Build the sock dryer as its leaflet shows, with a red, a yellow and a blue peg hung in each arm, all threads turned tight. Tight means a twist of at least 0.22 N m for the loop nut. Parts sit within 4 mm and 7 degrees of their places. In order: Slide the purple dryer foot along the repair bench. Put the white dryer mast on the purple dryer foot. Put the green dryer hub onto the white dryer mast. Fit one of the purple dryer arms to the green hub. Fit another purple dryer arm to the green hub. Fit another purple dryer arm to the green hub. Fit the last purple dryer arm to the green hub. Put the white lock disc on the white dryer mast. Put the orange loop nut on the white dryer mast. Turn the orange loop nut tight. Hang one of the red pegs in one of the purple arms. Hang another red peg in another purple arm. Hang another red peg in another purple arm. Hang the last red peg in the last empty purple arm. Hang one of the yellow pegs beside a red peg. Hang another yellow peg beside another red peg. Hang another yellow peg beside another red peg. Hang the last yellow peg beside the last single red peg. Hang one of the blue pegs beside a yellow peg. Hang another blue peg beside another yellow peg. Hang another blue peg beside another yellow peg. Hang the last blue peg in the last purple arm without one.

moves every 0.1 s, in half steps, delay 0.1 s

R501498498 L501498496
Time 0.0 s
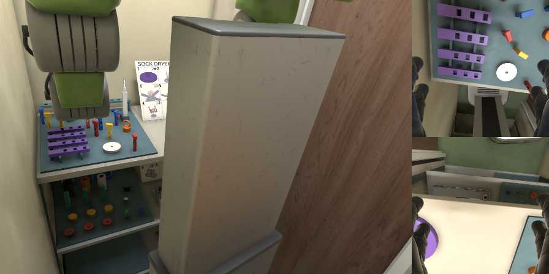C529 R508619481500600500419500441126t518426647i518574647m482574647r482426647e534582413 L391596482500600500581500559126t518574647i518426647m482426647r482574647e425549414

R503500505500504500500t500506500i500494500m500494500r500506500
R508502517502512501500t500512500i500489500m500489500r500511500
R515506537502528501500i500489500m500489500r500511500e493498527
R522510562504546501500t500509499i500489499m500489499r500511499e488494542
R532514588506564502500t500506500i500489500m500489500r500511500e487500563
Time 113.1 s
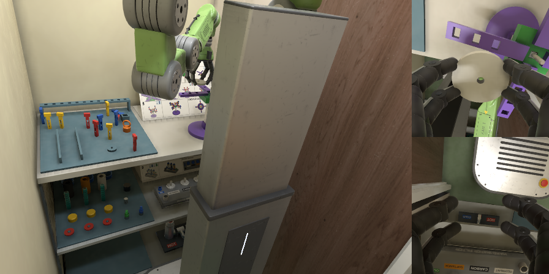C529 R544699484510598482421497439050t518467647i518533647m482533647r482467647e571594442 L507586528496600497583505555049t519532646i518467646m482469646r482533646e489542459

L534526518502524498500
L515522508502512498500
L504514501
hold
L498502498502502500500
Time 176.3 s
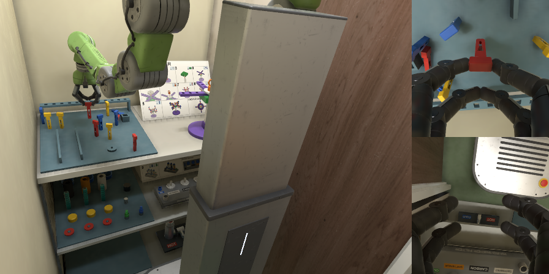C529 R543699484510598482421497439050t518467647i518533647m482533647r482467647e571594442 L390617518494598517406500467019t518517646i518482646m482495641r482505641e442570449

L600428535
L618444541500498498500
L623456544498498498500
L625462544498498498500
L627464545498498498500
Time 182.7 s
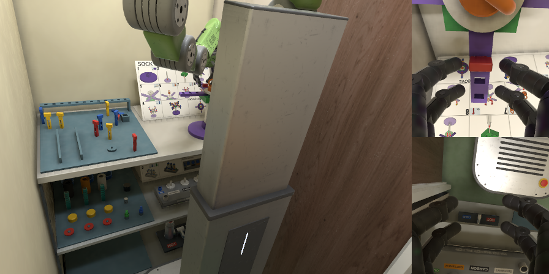C529 R544699484510598482421497439050t518467647i518533647m482533647r482467647e571594442 L510599561493598516409500460042t518529646i518471647m482472646r482528646e494553478

L498484498
L493468489500504500500m500499500
L485450478500510500500
Re500500500 L471440458498518500500e483500478
Re498500500 L454436436498528500500e471502462
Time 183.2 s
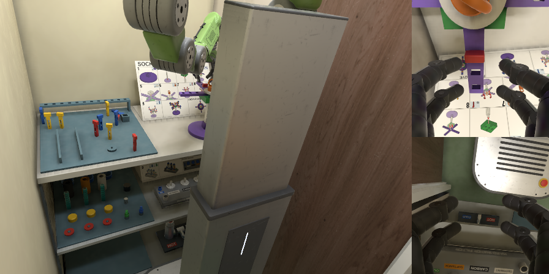C529 R544699484510598482421496439050t518467647i518533647m482533647r482467647e571594442 L507589557494598517406500466042t518529646i518471647m482471646r482529646e492553476

L438450415496540499500
L426472400494548499500
L420496389494554501500
Re502500502 L418514387494554501500e451500395
Re502500502 L416526386492554503500e456492389
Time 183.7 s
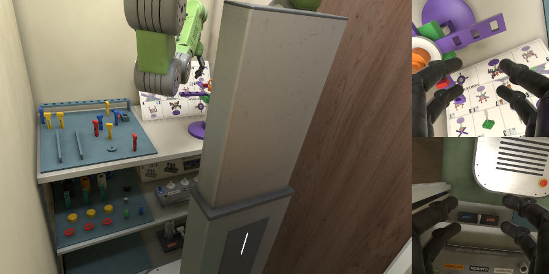C529 R544699484510598481421496439050t518467647i518533647m482533647r482467647e571594442 L488584532502599516400500508042t518529646i518471647m482471646r482529646e480557454

L416530386492554503500e462496392
Re500500502 L418540387492554503500e471516399
L420556387492556503500e479528400
Re502504496 L420578389494556503500e486544403
L418594389494556503500
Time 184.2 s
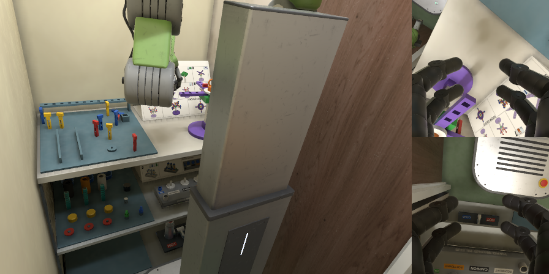C529 R544699484510598482421497439050t518467647i518533647m482533647r482467647e571594442 L467596504506599510416500554042t518529646i518471647m482471646r482529646e472563426

L423608391493552505500
L432612402495546505500
L445604422496536503500
L463588445498526504500
L480564467498516502500
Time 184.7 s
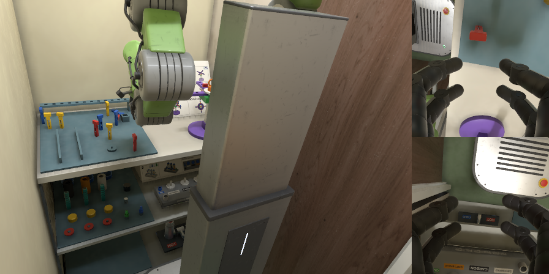C529 R544699484510598482421497439050t518467647i518533647m482533647r482467647e571594442 L451623481506600505441500581042t518529646i518471647m482471646r482529646e475572408

L492540485
L499520496
hold
hold
L500500498
hold
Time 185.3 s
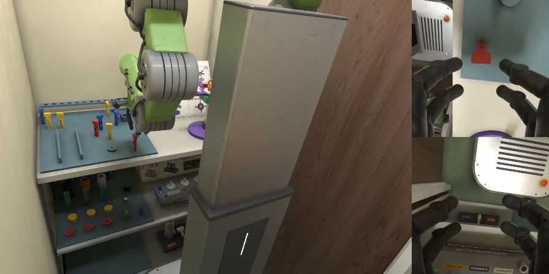C529 R544699484510598482421497439050t518467647i518533647m482533647r482467647e571594442 L449628480506600504444500583042t518529646i518471647m482471646r482529646e476574407

L500508500
L502522502
L502528502
L500524500
L500514498
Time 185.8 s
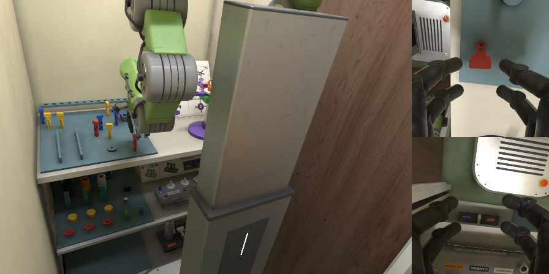C529 R544699484510598482421497439050t518467647i518533647m482533647r482467647e571594442 L449633480506600504444501583042t518529646i518471647m482471646r482529646e476576407

hold
hold
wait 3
L502500502
hold
hold
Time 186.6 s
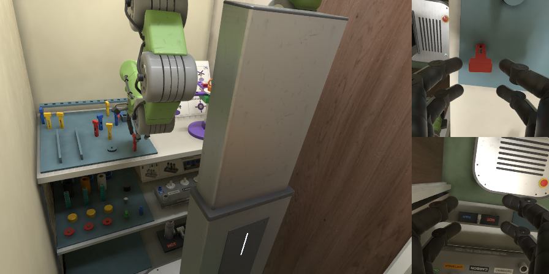C529 R544699484510598482421497439050t518467647i518533647m482533647r482467647e571594442 L450634480506600504444500583042t518529646i518471647m482471646r482529646e476576407

hold
Lt500495500i500506500m500505500r500495500
Lt500490500i500512500m500511500r500489500
Lt500489500i500512500m500511500r500488500
Lt500489500i500513500m500511500r500488500
Li500503499m500510500r500493500
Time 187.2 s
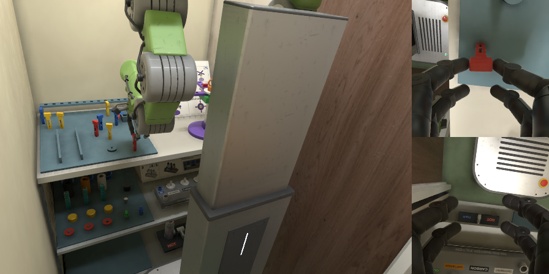C529 R544699484510598482421497439050t518467647i518533647m482533647r482467647e571594442 L450634480506600504444500583023t518519647i518481648m482482646r482518647e476576407

Lt500491496i500516493m500512495r500488495
Lt500482491i500531484m500523487r500476487
Lt500475486i500542475m500530480r500468479
L502494500i500539477m500523485r500476484
L502484500t500472486i500540477m500524486r500476485
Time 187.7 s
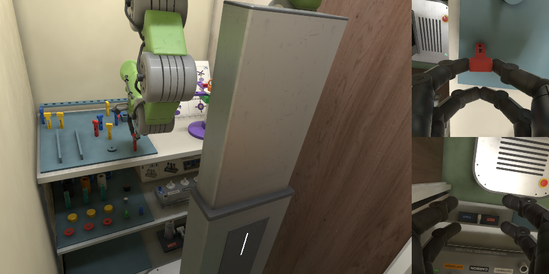C529 R544699484510598482421497439050t518467647i518533647m482533647r482467647e571594442 L450634480506600504444500583020t518518646i518482646m482495641r482505641e476576407

L509462505502502500500r500476486
L520434515
L539414529500502500500
L559404544498504500500
L575408556498504500500
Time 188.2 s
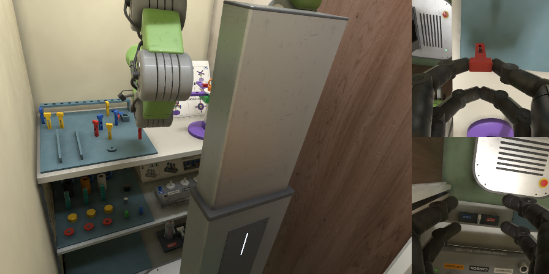C529 R544699484510598482421497439050t518467647i518533647m482533647r482467647e571594442 L457617486506600504445500584019t518517646i518482646m482495641r482505642e474570411

L586414568500504500500
L591422572500506500500
L593424573500506498500
L591424572500506498500
L591424572
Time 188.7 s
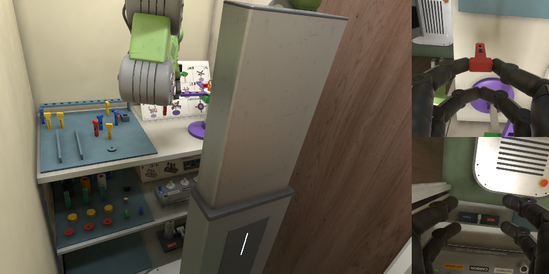C529 R544699484510598482421497439050t518467647i518533647m482533647r482467647e571594442 L481596505505600503449500586019t518517646i518482646m482495641r482505642e475560430

L594424571500504498500
L593424573502506498500
L591424572502506498500
L593424573502506498500
Re500500500 L592426570502504498500e546420579
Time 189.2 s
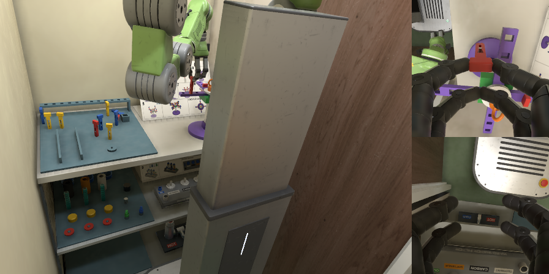C529 R544699484510598482421497439050t518467647i518533647m482533647r482467647e571594442 L505577524505600502453500589019t518517646i518482646m482495641r482505642e485544453

Re500500500 L592428570502506498500e547412573
L592436570
L590450570504504499500
L584474565504504499500
L573502558502504496500
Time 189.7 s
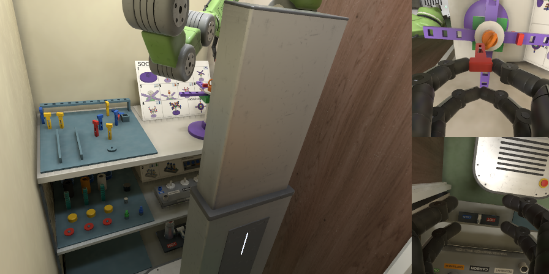C529 R544699484510598482421497439050t518467647i518533647m482533647r482467647e571594442 L529563542505600502457501590019t518517646i518482646m482495641r482505642e499525473

L557528546502504496500
L536552531
L518564516504502499500
L505564505
L498554500
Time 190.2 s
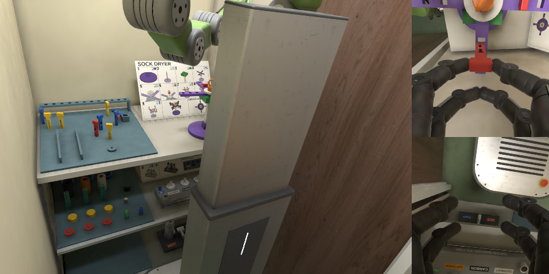C529 R544699484510598482421497439050t518467647i518533647m482533647r482467647e571594442 L539575550506600502459501591019t518517646i518482646m482495641r482505642e505529479

L496538498
L498520498
hold
L498500498502500498500
L498498498
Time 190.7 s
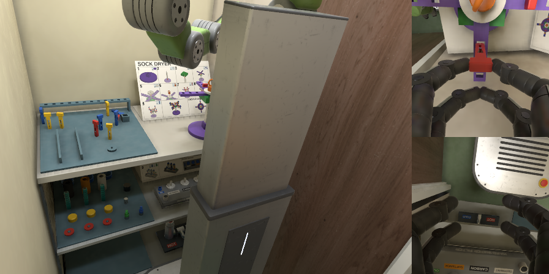C529 R544699484510598482421497439050t518467647i518533647m482533647r482467647e571594442 L539581550507600503459500591019t518517646i518482646m482495641r482505642e505534479

hold
L500504498
L502512498502500502500
L502518498504500502500
L500518498
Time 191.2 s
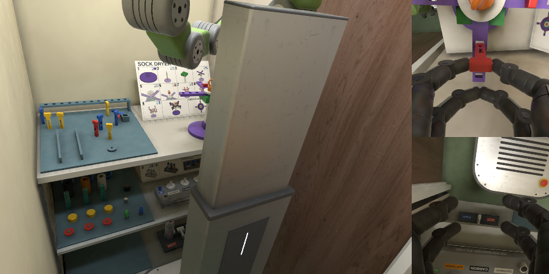C529 R544699484510598482421497439050t518467647i518533647m482533647r482467647e571594442 L539583551506600504459499591019t518517646i518482646m482495641r482505642e505535478

L499516496
L499514496
L499512496
hold
L500500498
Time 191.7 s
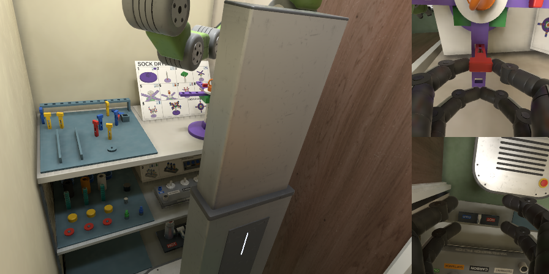C529 R544699484510598482421497439050t518467647i518533647m482533647r482467647e571594442 L539587551506600505459498591019t518517646i518482646m482495641r482505642e505538478

hold
hold
L499516496
L499532496
L499548496
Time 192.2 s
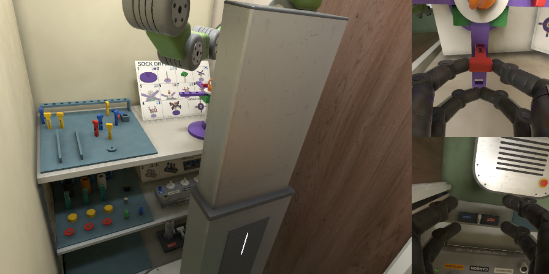C529 R544699484510598482421497439050t518467647i518533647m482533647r482467647e571594442 L539589551506600505459498591019t518517646i518482646m482495641r482505642e505538478

L499548496
L499540496
L498524498
L498510498
hold
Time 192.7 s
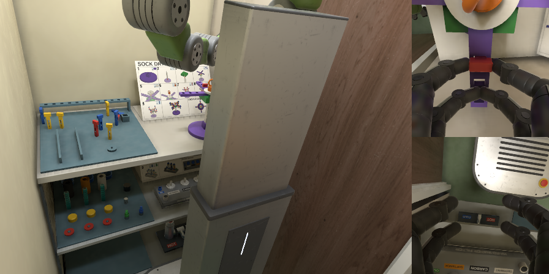C529 R544699484510598482421497439050t518467647i518533647m482533647r482467647e571594442 L539599551506600505459498591019t518517646i518482646m482495641r482505642e504544477

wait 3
L499500496
hold
hold
Lt500485494i500522491m500513493r500487493
Lt501500500i500501500m500501500r500499500
Lt500501500i500499500m500499500r500501500
L499500496t500502500i500499500m500499500r500501500
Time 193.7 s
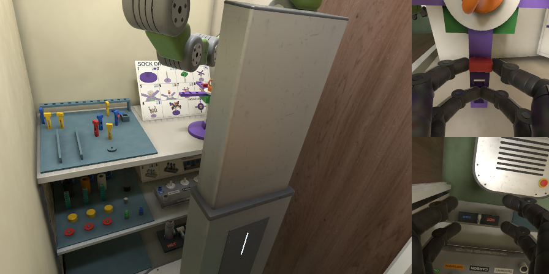C529 R544699484510598482421497439050t518467647i518533647m482533647r482467647e571594442 L539599550506600505459498591023t519519646i518481647m482494642r482507643e504544477

Li500499500m500499500r500501500
L499498496t500502500i500498500m500498500r500502500
Lt500507500i500493500m500488502r500513502
Lt500508500m500485503r500515503
Lt500505500i500496500m500486504r500514503
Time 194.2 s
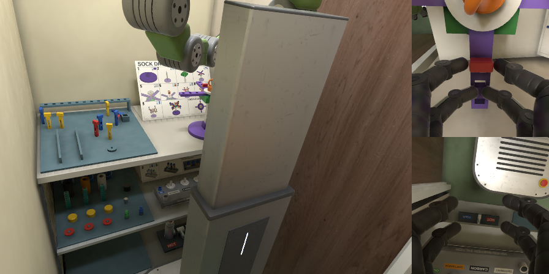C529 R544699484510598482421497439050t518467647i518533647m482533647r482467647e571594442 L539600550506600505459498591035t519526646i518475647m482485644r482516644e504544477

Lt500500501m500490503r500509502
L498488498t500498500r500505501
L498472498r500503501
L498464498m500498500
L499470496
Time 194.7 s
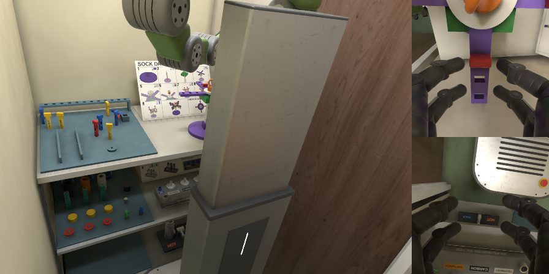C529 R544699484510598482421497439050t518467647i518533647m482533647r482467647e571594442 L539595550506600505459498591036t519526646i518474647m482475647r482525646e504543477

L499482496r500501500
L501492496
hold
hold
hold
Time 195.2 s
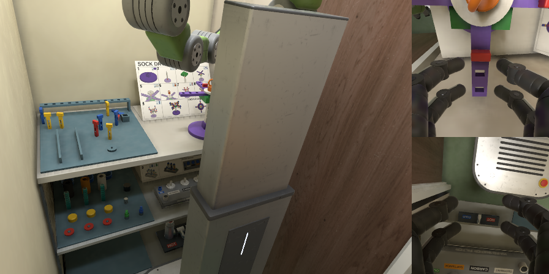C529 R544699484510598482421497439050t518467647i518533647m482533647r482467647e571594442 L539593550506600505459498591036t519526646i518474647m482474647r482526647e505541477

L499490496t500496500i500505500m500505500r500495500
L499478496
L497460496t500499500i500502500m500501500r500499500
L491446495500496500500t500493498i500511497m500511497r500490497
L473438488500488498500t500499500i500501500m500501500r500499500
Re498500500 L454442480500480498500t500495499i500508498m500508498r500492498e474488485
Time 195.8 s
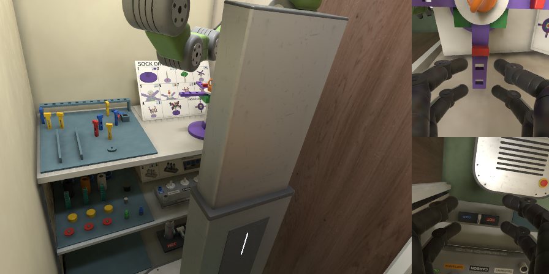C529 R544699484510598482421497439050t518467647i518533647m482533647r482467647e571594442 L538584550506600505457498590023t519520646i518481646m482481646r482519645e503538477

L427458470501470496500t500502501i500496501m500497501r500503501
L406480462501460496500i500497501m500497501
L389504455502452496500
L381520452502448496500r500502501
L379528452502446496500
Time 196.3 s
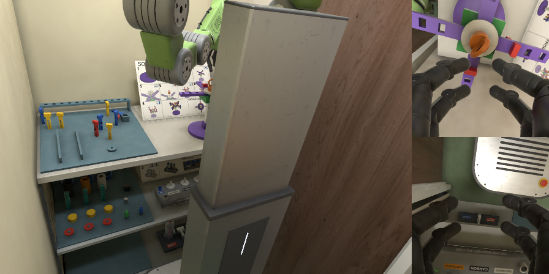C529 R544699484510598482421496439050t518467647i518533647m482533647r482467647e571594442 L516578542508599511430498572025t519521646i518479647m482479646r482520646e490547465

L379530452502444496500
L379530452502444496500e447544439
L377530452504444499500e451538439
L377530452504446499500e458534438
L377530452504446499500e463536443
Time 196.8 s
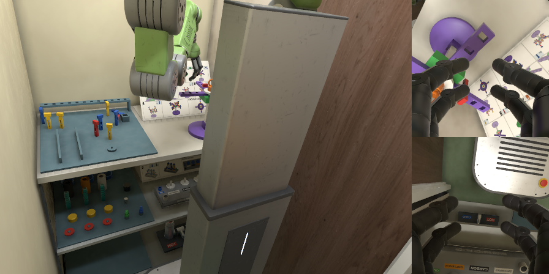C529 R544699484510598482421496439050t518467647i518533647m482533647r482467647e571594442 L485585530505598519405499530026t519521646i518479647m482479646r482521647e476560449

L377530454504444501500
L379530454504444501500
L379530452506444501500
L379530452506444503500
L379530452506444503500
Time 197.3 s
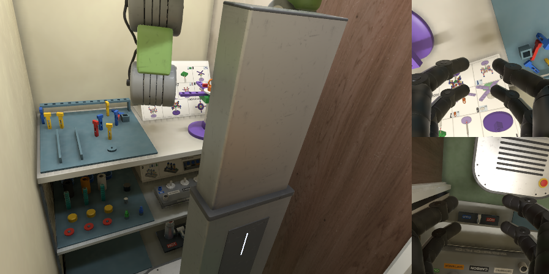C529 R544699484510598482421497439050t518467647i518533647m482533647r482467647e571594441 L453593519496597524402501481026t519521646i518479647m482479646r482521647e468570437

L379530452505444505500
L379534452505446505500
L381538454505446505500
L383552455503444504500
L385568455503446506500
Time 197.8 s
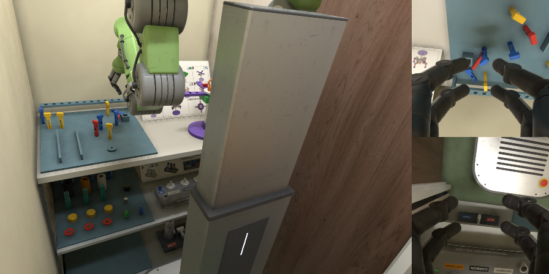C529 R544699484510598482421497439050t518467647i518533647m482533647r482467647e571594441 L421602508482595524422501437026t519521646i518479647m482479646r482521647e463577431

L396584460503452506500
L416588467503460506500
L439580476503470506500
L460566483501480504500
L483544490
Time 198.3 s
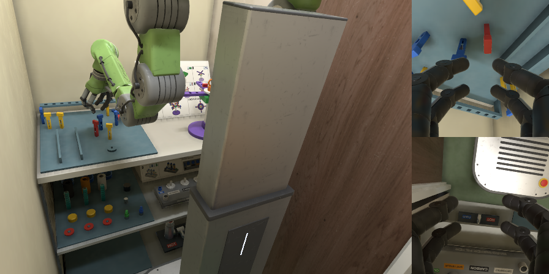C529 R544699484510598482421497439050t518467647i518533647m482533647r482467647e571594441 L398623500471594517449500414026t519521646i518479647m482479646r482521647e460584429

L495526495502498502500
hold
L502502498
hold
hold
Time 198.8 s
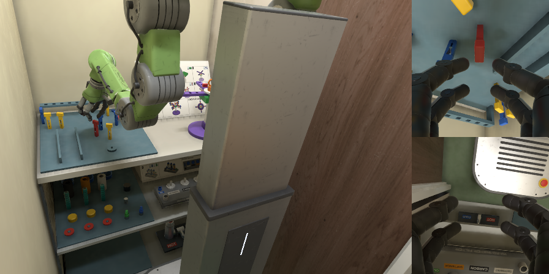C529 R544699484510598482421497439050t518467647i518533647m482533647r482467647e571594441 L397628499470594517451500413026t519521646i518479647m482479646r482521647e461585428

hold
hold
hold
L504498501
hold
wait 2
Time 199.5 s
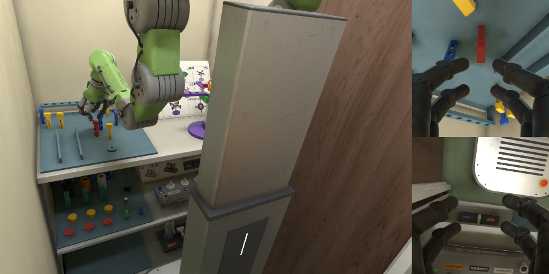C529 R544699484510598482421497439050t518467647i518533647m482533647r482467647e571594441 L397628499470594517451500413026t519521646i518479647m482479646r482521647e461585428

L500512498500498500500
L499524496
L501524496500498500500
L500516498
hold
